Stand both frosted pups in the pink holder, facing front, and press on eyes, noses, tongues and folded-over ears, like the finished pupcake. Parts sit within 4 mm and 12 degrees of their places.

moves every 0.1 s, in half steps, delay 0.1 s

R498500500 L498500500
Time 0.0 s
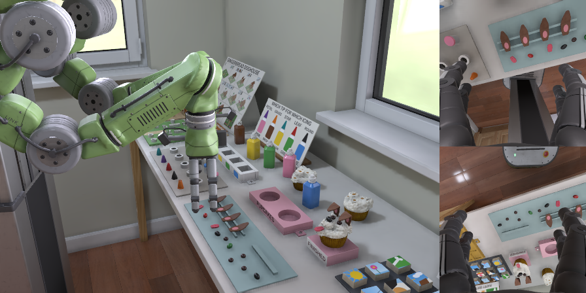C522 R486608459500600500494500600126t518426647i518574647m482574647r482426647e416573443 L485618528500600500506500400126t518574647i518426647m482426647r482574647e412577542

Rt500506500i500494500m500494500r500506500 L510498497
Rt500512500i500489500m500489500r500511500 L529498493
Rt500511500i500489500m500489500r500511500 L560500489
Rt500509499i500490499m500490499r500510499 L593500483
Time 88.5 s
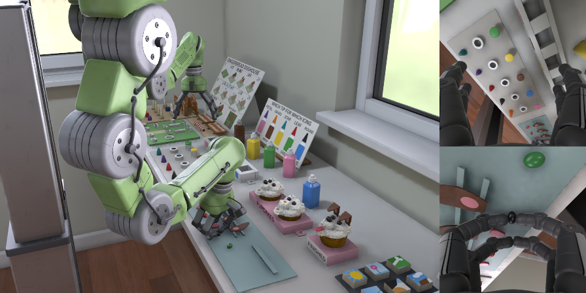C522 R489658494484597516431500427008t518487630i518511630m482507630r482493630e458599419 L474617625500600500599500484126t518574647i518426647m482426647r482574647e443570555

R498494498
R500484498
R508468501500502500500t500502500
R518454502500506500500
R535444508500510500500i500498499
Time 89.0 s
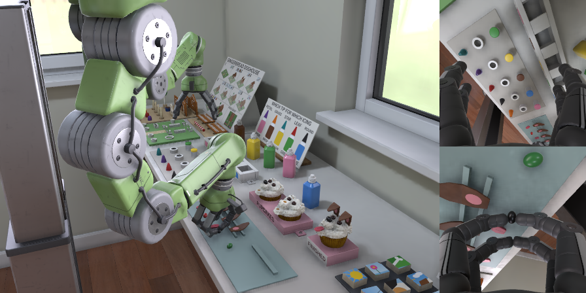C522 R490654494484597516430500428008t518488630i518511631m482507630r482493630e459598420 L474617625500600500599500484126t518574647i518426647m482426647r482574647e443570555

R555440515500514500500
R574440521500520500500
R586444525500524500500
R589454527500524500500
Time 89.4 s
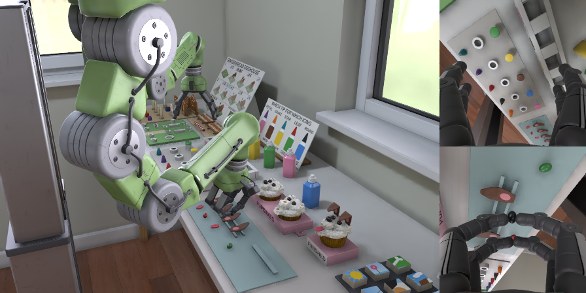C522 R504641498486597518422500437008t518488631i518512631m482507630r482493630e466595429 L474617625500600500599500484126t518574647i518426647m482426647r482574647e443570555

R590466525500524500500
R592480525500526498500
R590490525500524498500
R580498522500522498500
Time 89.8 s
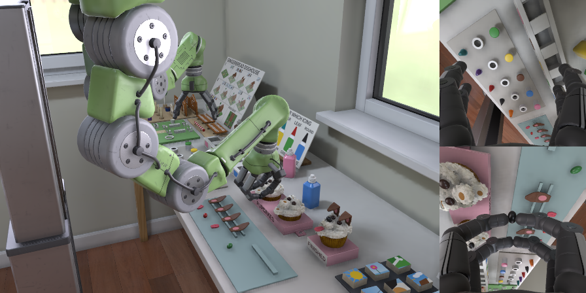C522 R524635505489597520412500453008t518488631i518512631m482507630r482493630e479592440 L474617625500600500599500484126t518574647i518426647m482426647r482574647e443570555

R568500518500520498500
R547502512500514498500
R528502505500508498500
R512500501
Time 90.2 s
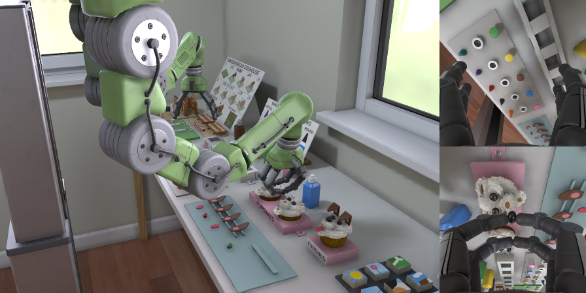C522 R537635509492597521407500464008t518488631i518512631m482507630r482493630e486590445 L474617625500600500599500483126t518574647i518426647m482426647r482574647e443570555

hold
hold
hold
R496506498500496500500
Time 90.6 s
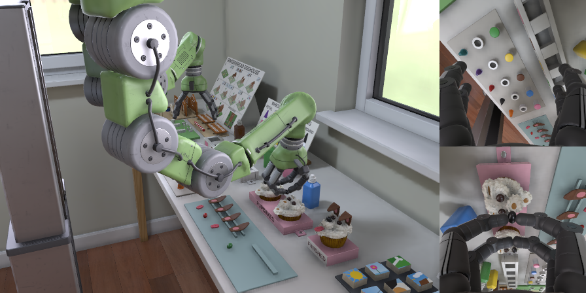C522 R538635509493597521406500465008t518488631i518512631m482507630r482493630e486590445 L474617625500600500599500484126t518574647i518426647m482426647r482574647e443570555

R496514500500494500500
R494520499502492500500
R494524499502492500500
R496522498
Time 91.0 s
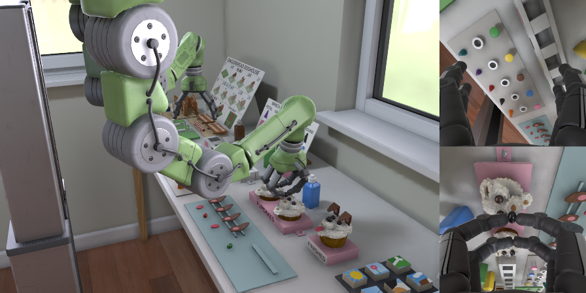C522 R537639509491597521408500461008t518488631i518512631m482507630r482493630e486591445 L474617625500600500599500484126t518574647i518426647m482426647r482574647e443570555

R498516498
Rt500501500i500499500
Rt500499500i500501500m500501500r500499500
Rt500498500m500502500r500498500
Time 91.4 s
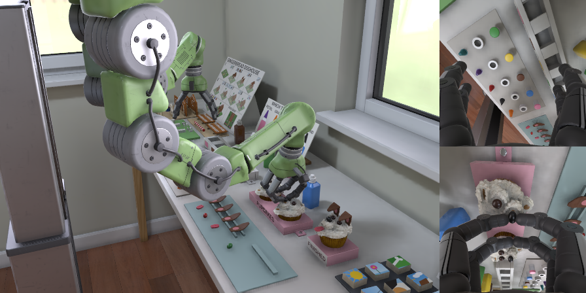C522 R537642509491597521408500460008t518488630i518512630m482507630r482493630e486591445 L474617625500600500599500484126t518574647i518426647m482426647r482574647e443570555

R498502498t500497500i500502500m500503500r500497500
Rt500497500i500503500m500503500r500497500
Rt500495501i500505501m500504500r500496500
Rt500498500i500506501
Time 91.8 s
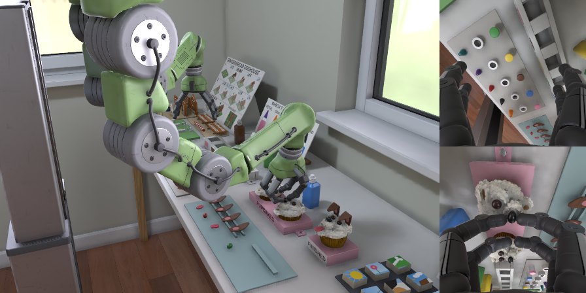C522 R537642509491597521408500460013t518485630i518513630m482510630r482490630e486591445 L474617625500600500599500484126t518574647i518426647m482426647r482574647e443570555

Rt500499500i500506501
hold
hold
R500492498i500500501m500503500r500497500
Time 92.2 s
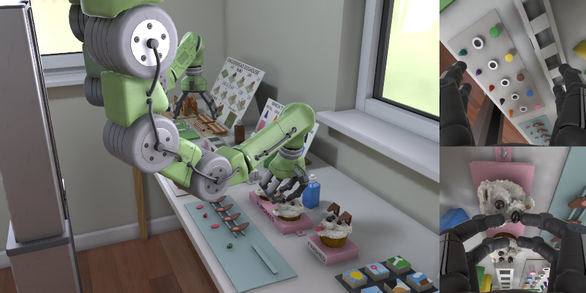C522 R537642509491597521408500460020t518483630i518519630m482513630r482488630e486592445 L474617625500600500599500484126t518574647i518426647m482426647r482574647e443570555

R500484498t500504500i500498500m500498500r500502500
R500486496494500497500t500506501i500495500m500496501r500504501
R499492496487500494500i500495500
R498496498481500490500t500504500i500495500m500495500r500505500
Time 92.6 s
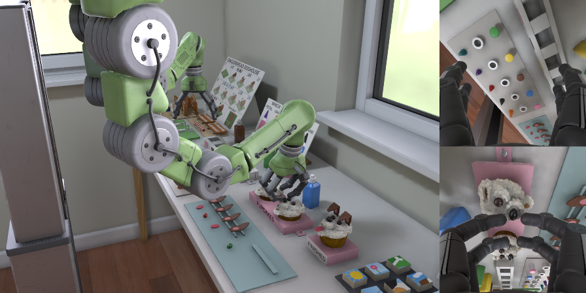C522 R537640509492598518408500460013t518487631i518516631m482511631r482489631e486590446 L474617625500600500599500484126t518574647i518426647m482426647r482574647e443570555

R500496498475500489500t500504500i500495500m500494500r500505500
R500494498479500491500t500504500i500495500r500505500
R500496498485500494500t500504500i500495500
R499504496491500495500t500504499i500495500
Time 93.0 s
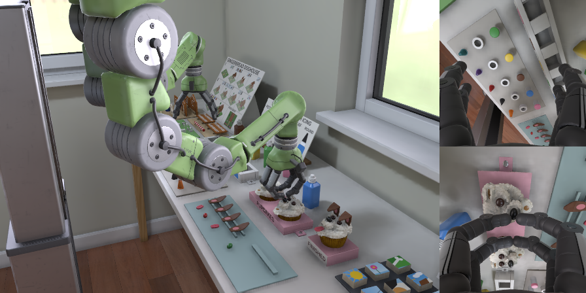C522 R538639509499600503408500460002t518492631i518510631m482507632r482493632e486588451 L474617625500600500599500484126t518574647i518426647m482426647r482574647e443570555

R500506498i500495500
R499508496500500500500t500501499i500498499m500496498r500504498
R498508498
Rm500495498r500504498
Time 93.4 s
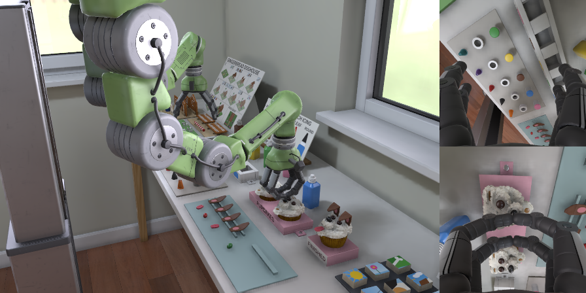C522 R538641508501600500408501460000t518494631i518507631m482506632r482494632e486588451 L474617625500600500599500484126t518574647i518426647m482426647r482574647e443570555

hold
hold
R499496496
R496488498500498500500i500498500
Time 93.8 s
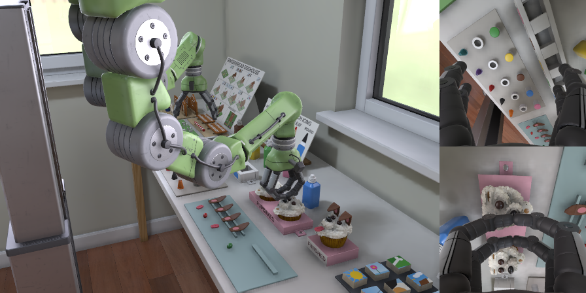C522 R538641508501600500408501460000t518494630i518508630m482506632r482494632e486588451 L474617625500600500599500484126t518574647i518426647m482426647r482574647e443570555

R488482501500488500500
R473480505500476500500m500496497
R453486508500458500500t500498500i500501499m500500498r500500498
R434496512500442500500t500492501i500506500m500507499r500494499
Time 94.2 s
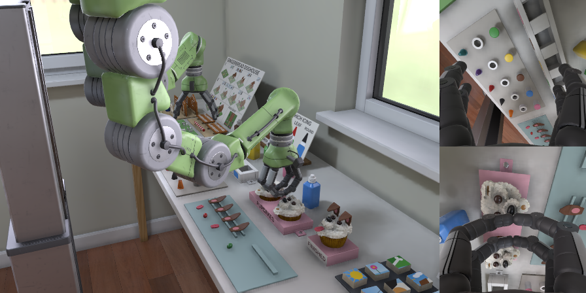C522 R534638509501600500414501448000t518494630i518508631m482506632r482494632e483587450 L474617625500600500599500484126t518574647i518426647m482426647r482574647e443570555

R421500517500432500500t500489501i500509500m500511499r500489499
R415500520500424500500t500491500i500508501
R413500520500422502500
R411500519500422502500
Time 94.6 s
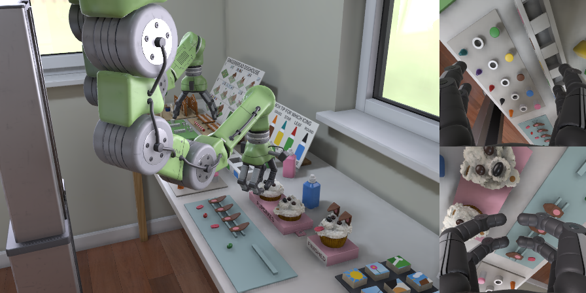C522 R517638514501600500453501412017t518483631i518516631m482516631r482484630e476588448 L474617625500600500599500484126t518574647i518426647m482426647r482574647e443570555

R413498520500422502500i500501500
R411498519500420502500
R413500518500420500500
R413506518500422500500
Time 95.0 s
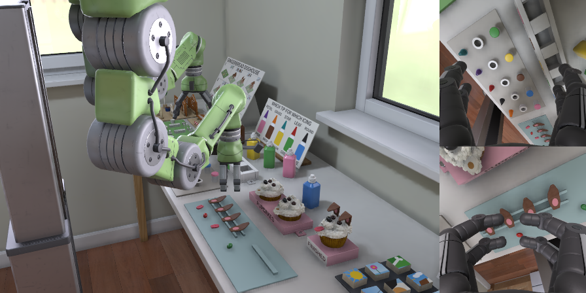C522 R498638518501600500510500401019t518482631i518517631m482517631r482483631e469587447 L474617625500600500599500484126t518574647i518426647m482426647r482574647e443570555

R417518518500426502500
R423530517500432502500
R440540513502446502500
R459544507502462502500
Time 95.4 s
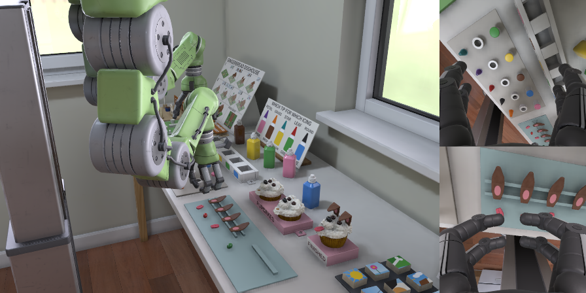C522 R481642523501600500560499420019t518482631i518517631m482517631r482483631e465588447 L474617625500600500599500484126t518574647i518426647m482426647r482574647e443570555

R477536503502480500500
R492524501502492500500
R498512498
hold
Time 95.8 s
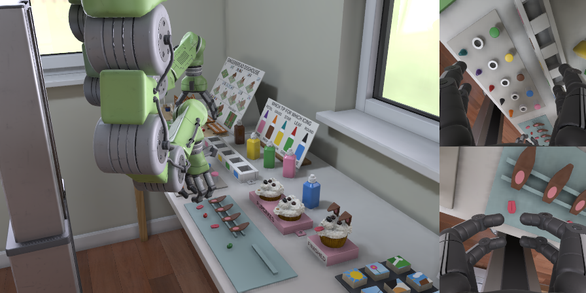C522 R477650524501600500570500429019t518482631i518517631m482517631r482483631e465590447 L474617625500600500599500484126t518574647i518426647m482426647r482574647e443570555

R499500496
hold
R498500498
R498508498
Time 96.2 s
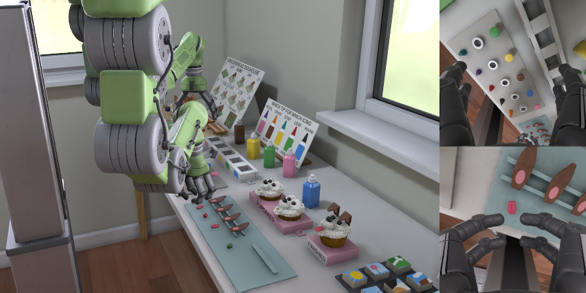C522 R477650524500600500570500429019t518482631i518517631m482517631r482483631e465590447 L474617625500600500599500484126t518574647i518426647m482426647r482574647e443570555

R497518496
R497530496
R496536498500502502500
R498532498
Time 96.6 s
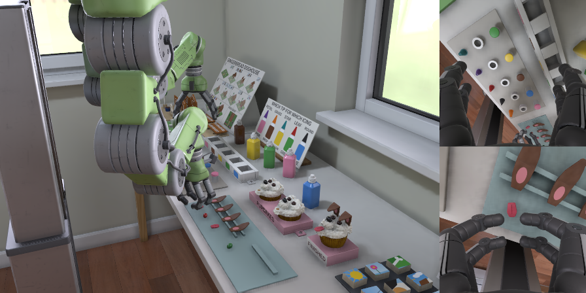C522 R476656523500600500570500428019t518482631i518517631m482517631r482483631e464592447 L474617625500600500599500484126t518574647i518426647m482426647r482574647e443570555

R498524498500500500500t500504500i500497500m500497500r500503500
R500514496t500506500i500495500m500495500r500505500
R500506498i500495500m500495500r500505500
Rt500504500i500495500m500495500r500505500
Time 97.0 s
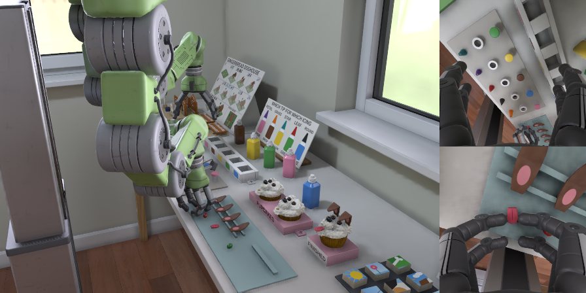C522 R476659523500600500570500428012t518487631i518514631m482513631r482487631e465592447 L474617625500600500599500484126t518574647i518426647m482426647r482574647e443570555

Rt500498500i500501500m500495500r500505500
Rm500495500r500505500
Rm500495500r500505500
Rm500495500r500505500
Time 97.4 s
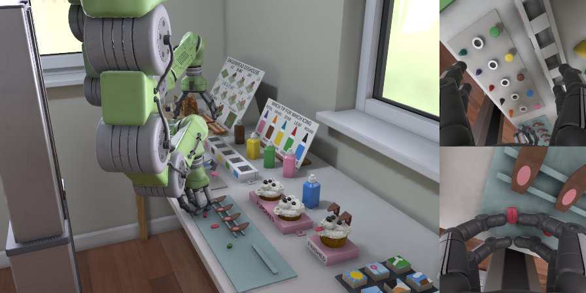C522 R476659523500600500570500428013t518485630i518514630m482507630r482492630e465592447 L474617625500600500599500484126t518574647i518426647m482426647r482574647e443570555

R499502496t500502500i500497499m500499499r500502499
Rt500504499i500495498m500497498r500503498
Ri500495498
Rt500503499
hold
R499498496
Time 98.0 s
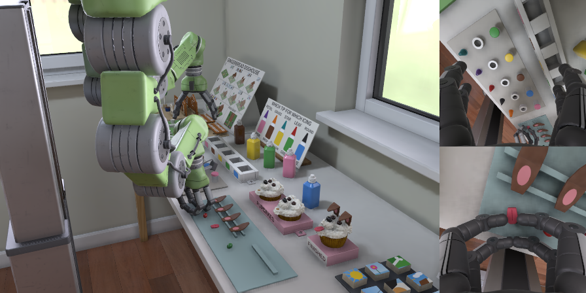C522 R476660523500600500570500428011t518487630i518513630m482506630r482494630e465592447 L474617625500600500599500484126t518574647i518426647m482426647r482574647e443570555

R499492496
R500484498
R508468499500502500500
R520454500500506500500
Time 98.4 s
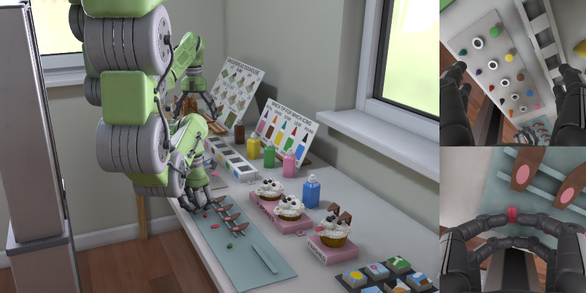C522 R476657523500600500570500428010t518487630i518513630m482506630r482494630e465592447 L474617625500600500599500484126t518574647i518426647m482426647r482574647e443570555

R540446503500512500500
R562442506500518500500
R582444508500524500500
R594450509500528498500
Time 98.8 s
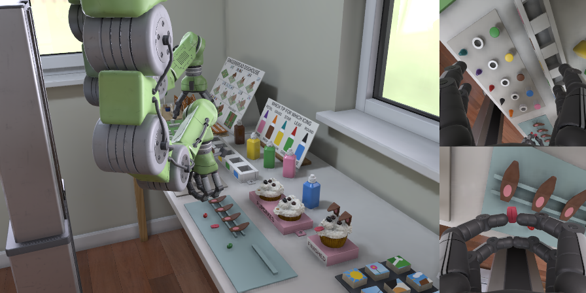C522 R487645524499600500562501421010t518487630i518513630m482506630r482494630e469588450 L474617625500600500599500484126t518574647i518426647m482426647r482574647e443570555

R597462512500530498500
R596478510498530500500
R590492507500526498500
R576502507500522498500
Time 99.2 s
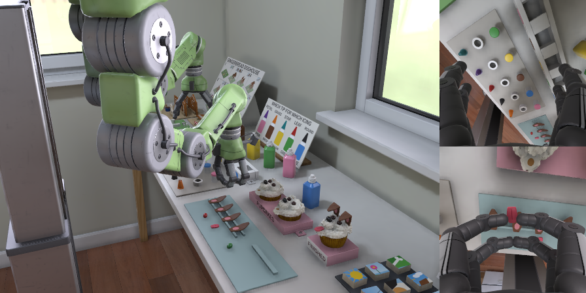C522 R508639527499600500543500410010t518487630i518513630m482506630r482494630e477583458 L474617625500600500599500484126t518574647i518426647m482426647r482574647e443570555

R552508504500516498500
R532508502500510498500
R512506497
hold
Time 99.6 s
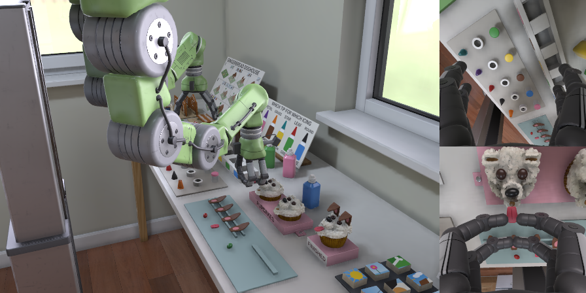C522 R519641528500600500533500406010t518487630i518513630m482506630r482494630e481582461 L474617625500600500599500484126t518574647i518426647m482426647r482574647e443570555

hold
R498498498
R500500498502502500500
R498502498502504500500
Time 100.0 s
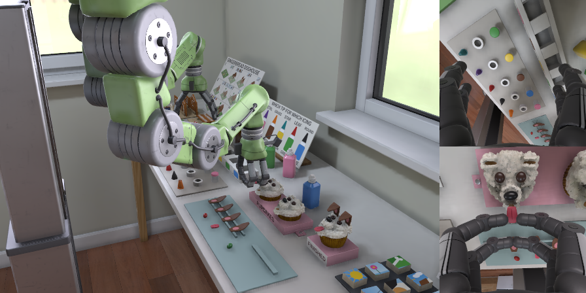C522 R519641528500600500533500406010t518487630i518513630m482506630r482494630e481583460 L474617625500600500599500484126t518574647i518426647m482426647r482574647e443570555

R496508500500506500500
R494514499500508500500
R494520499502508500500
R496522500
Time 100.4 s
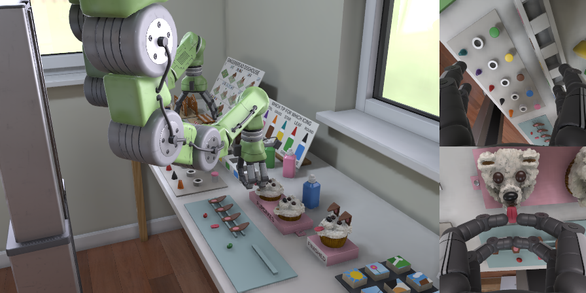C522 R518643529500600500528500404010t518487630i518513630m482506630r482494630e481584460 L474617625500600500599500484126t518574647i518426647m482426647r482574647e443570555

R498520498
R498516498500500500500
R500510498
R500506498
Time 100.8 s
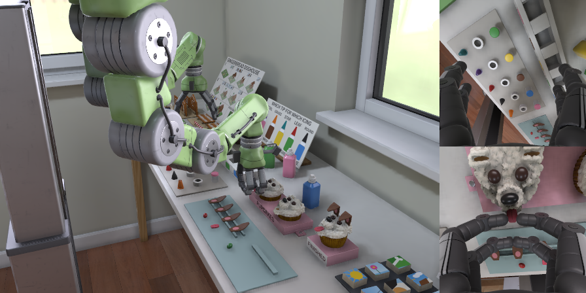C522 R518647529500600501527501404010t518487630i518513630m482506630r482494630e481585460 L474617625500600500599500484126t518574647i518426647m482426647r482574647e443570555

R499506496
hold
hold
R500502496
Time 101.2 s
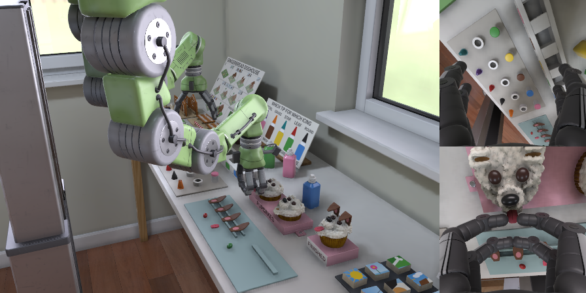C522 R518647529501600501527501404010t518488629i518513630m482506630r482494630e481585460 L474617625500600500599500484126t518574647i518426647m482426647r482574647e443570555

R500500496i500496500
R500498496t500501500i500499500m500499500r500501500
Rt500499500i500501500m500501500r500499500
hold
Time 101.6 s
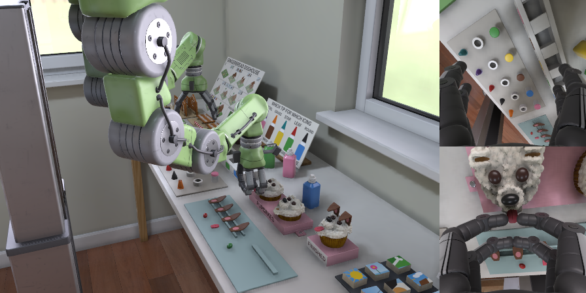C522 R518647529500600501527501404010t518487630i518513630m482507630r482493630e481585460 L474617625500600500599500484126t518574647i518426647m482426647r482574647e443570555

Rt500497500i500503500m500502500r500498500
Rt500497500i500503500m500503500r500497500
Rt500496500i500504500m500507500r500493500
Rt500498500i500502500m500508500r500492500
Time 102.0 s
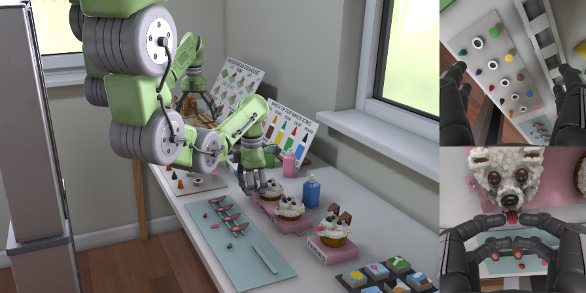C522 R518647529500600501527501404017t518484630i518517630m482510630r482489630e481585460 L474617625500600500599500484126t518574647i518426647m482426647r482574647e443570555

Ri500500501
Rt500500501
R498498498
R498488498
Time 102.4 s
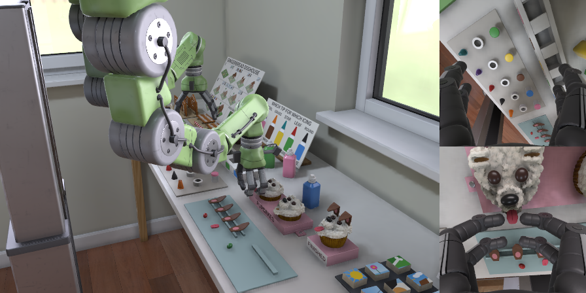C522 R518647529500600501527501404018t518483631i518517631m482516630r482484630e481585460 L474617625500600500599500484126t518574647i518426647m482426647r482574647e443570555

R499476496
R495466491500500498500
R488462484501500494500i500501500m500501500r500499500
R474472469503500488500
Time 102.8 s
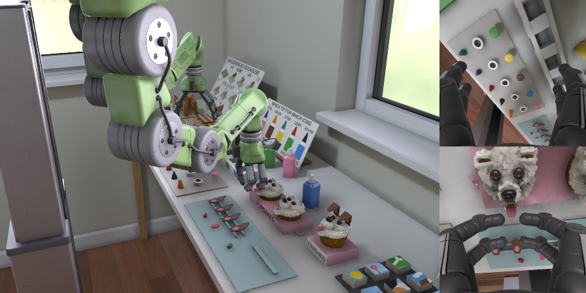C522 R517641527502600501527500404018t518483631i518517631m482517630r482483630e479584458 L474617625500600500599500484126t518574647i518426647m482426647r482574647e443570555

R460486451504500482500
R448496435505500478500
R441502426507500475500
R441514424507500473500
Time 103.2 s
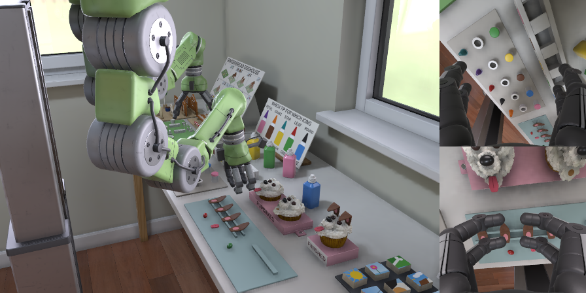C522 R507639515518598506527501404019t518483631i518518631m482517630r482483630e468590440 L474617625500600500599500484126t518574647i518426647m482426647r482574647e443570555

R444526429507498473500
R455538442505498478500
R467546458504500486500
R481540475503500492500
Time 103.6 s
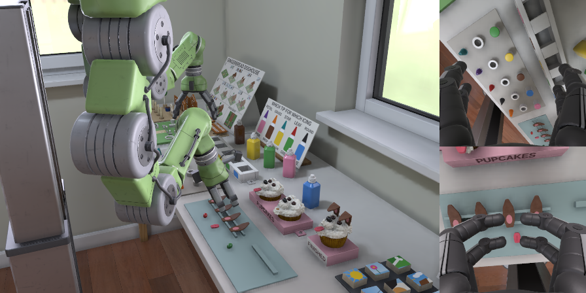C522 R498646503533594510528501404019t518483631i518518631m482517630r482483630e461595421 L474617625500600500599500484126t518574647i518426647m482426647r482574647e444570555

R491528489
R496514498
hold
hold
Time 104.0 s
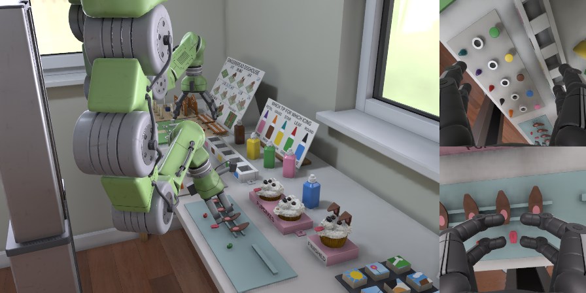C522 R497650502535593511528501404019t518483631i518518631m482517630r482483630e460596419 L474617625500600500599500484126t518574647i518426647m482426647r482574647e444570555

hold
R499504496498498500500
R498512498498496500500
R498522498
R496528498500496500500
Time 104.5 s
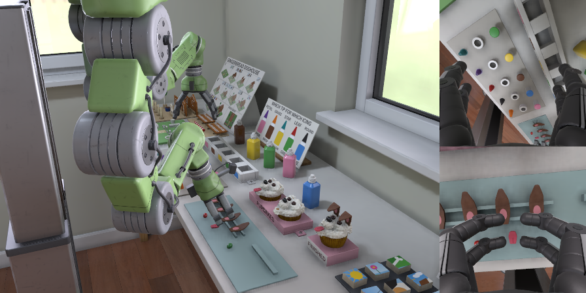C522 R497653502534593511530500405019t518483631i518518631m482517630r482483630e460596420 L474617625500600500599500484126t518574647i518426647m482426647r482574647e443570555

R496524498
R498516498t500503500i500497500m500498500r500502500
R500510498t500505500i500495500m500495500r500505500
R500506498t500505500i500495500
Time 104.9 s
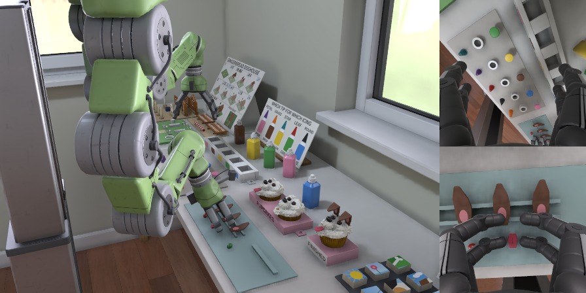C522 R496657502534593511531500405014t518485631i518515631m482516630r482484630e460597419 L474617625500600500599500484126t518574647i518426647m482426647r482574647e443570555

Rt500504500i500495500m500495500r500505500
Rt500503500i500495500m500500501r500500501
Rt500503500i500494500m500501500r500499500
Rt500503500i500494500
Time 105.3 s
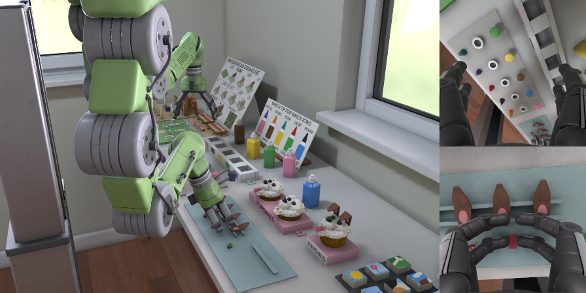C522 R496657502534593511531500405003t518490631i518509631m482514631r482486631e460597419 L474617625500600500599500484126t518574647i518426647m482426647r482574647e443570555

Rt500504500i500495500
Rt500504500
Rt500499499i500499499
Rt500500498i500496497m500497499r500503499
hold
Rt500503499i500495498m500496499r500504499
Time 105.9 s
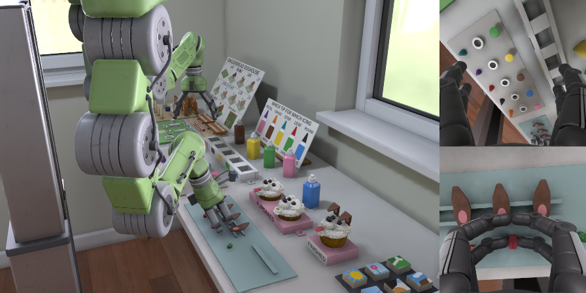C522 R496658502534593511531500405000t518492630i518505630m482513630r482487630e460597419 L474617625500600500599500484126t518574647i518426647m482426647r482574647e443570555

Rt500502499i500497498m500498499r500502499
hold
Rm500498499
R498498498
R498496498
R500490498
R500484498
R502470498500506500500t500501500
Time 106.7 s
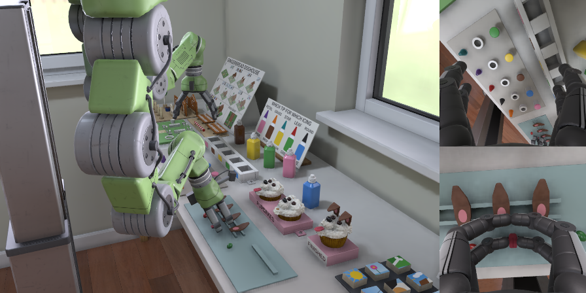C522 R496656502534593511531500405000t518492630i518505630m482513630r482487629e460597419 L474617625500600500599500484126t518574647i518426647m482426647r482574647e443570555

R504456499500514500500
R510448499500530500500i500498499
R516446500500548500500t500501499
R522448501500566500500
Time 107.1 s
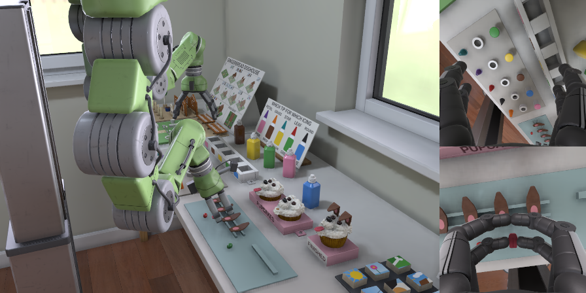C522 R498647502535593505515500401000t518492630i518505630m482513630r482487629e461594424 L474617625500600500599500484126t518574647i518426647m482426647r482574647e443570555

R528454501500578498500
R530468502498582498500
R532482500498584500500
R532492498500584500500
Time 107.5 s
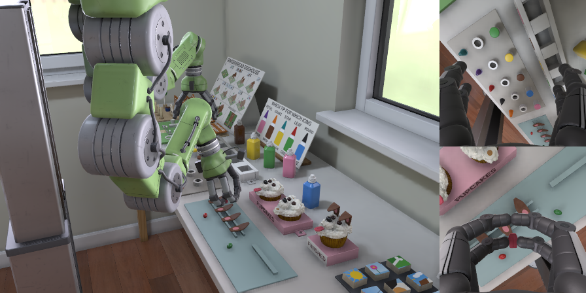C522 R504639502533593485459500409000t518492630i518505630m482513630r482487629e465591439 L474617625500600500599500484126t518574647i518426647m482426647r482574647e443570555

R532496498500584500500
R532498498500582500500
R532498498500582498500
R532500498500582498500
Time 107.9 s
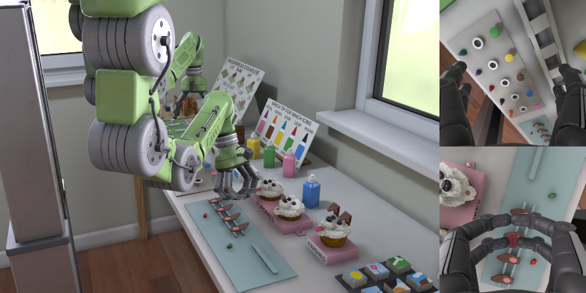C522 R511638501518593469413500450000t518492630i518505630m482513630r482487629e472587451 L474617625500600500599500484126t518574647i518426647m482426647r482574647e443570555

R532498498500582500500
R533498496500584500500
R533498494500584500500
R533498494502582500500
